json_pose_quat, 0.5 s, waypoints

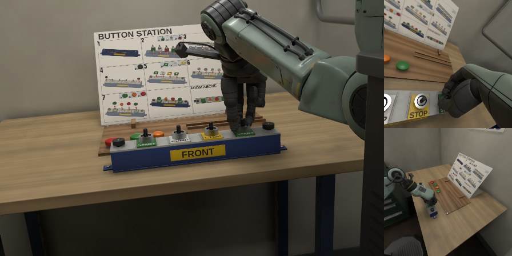R 485 65 66, 1 0 -100, 80 -59 0, 16, tips 28 38 147, 31 69 149, 8 77 150, -13 52 68. Base. Camera -371 326 331, 94 -16 -29, -19 -98 -7
{"arm": {"position": [0.485, 0.065, 0.066], "rotation": [0.001, -0.893, -0.451, -0.004], "gripper": 0.016, "thumb": [0.028, 0.038, 0.147], "index": [0.031, 0.069, 0.149], "middle": [0.008, 0.077, 0.150], "ring": [-0.013, 0.052, 0.068]}, "base": [0.000, 0.000, 0.000]}

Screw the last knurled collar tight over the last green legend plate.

{"arm": {"position": [0.482, 0.063, 0.066], "rotation": [0.000, -0.894, -0.448, 0.001], "gripper": 0.025, "thumb": [0.017, 0.032, 0.148], "index": [0.032, 0.074, 0.150], "middle": [0.008, 0.078, 0.150]}}
